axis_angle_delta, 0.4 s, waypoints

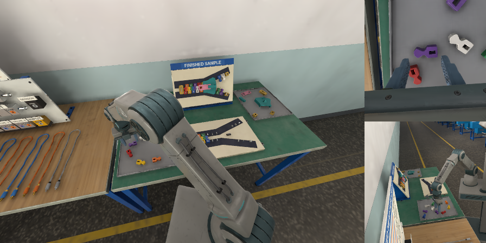R 330 525 50, -1 0 -100, 61 -80 -1, 53. Base. Head 12 49. Camera 0 167 668, 65 14 -75, 21 -98 0

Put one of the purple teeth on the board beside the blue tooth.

position: 0.0 -0.1 -2.5; rotation: 0.45 -0.88 0.16 0.6
base: 0.0 0.0 0.0
